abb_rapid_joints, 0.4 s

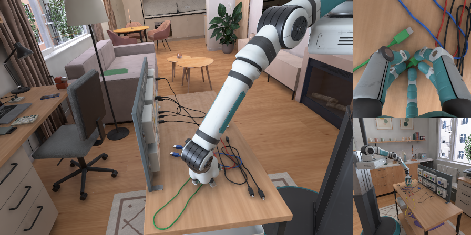R joints -59 100 41 155 -68 79, 419 401 823, 13 -56 -82, -99 2 -17, 24, tips 0 -20 147, 20 -6 146, 12 16 146, -12 17 146, -19 -6 147. Torso joints 943. Base. Camera 186 963 1410, 45 -75 -48, -88 -47 -9
MoveAbsJ [-58.8,99.5,40.9,154.6,-68.0,78.8], vmax, fine, tool0;
g_MoveTo 24.5;
Set_thumb [0.0,-20.3,146.5];
Set_index [19.6,-6.5,146.3];
Set_middle [11.6,16.3,146.4];
Set_ring [-11.8,16.7,146.4];
Set_little [-19.4,-6.3,146.8];
Set_torso [943.2];
Set_base [0.0,0.0,0.0];

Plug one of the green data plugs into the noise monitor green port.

MoveAbsJ [-59.4,97.9,44.6,154.5,-66.3,80.1], vmax, fine, tool0;
g_MoveTo 24.3;
Set_thumb [0.0,-20.4,146.5];
Set_index [18.9,-6.6,146.2];
Set_middle [11.6,16.4,146.4];
Set_ring [-11.3,16.3,146.5];
Set_little [-19.5,-6.3,146.8];
Set_base [0.0,-0.1,0.0];
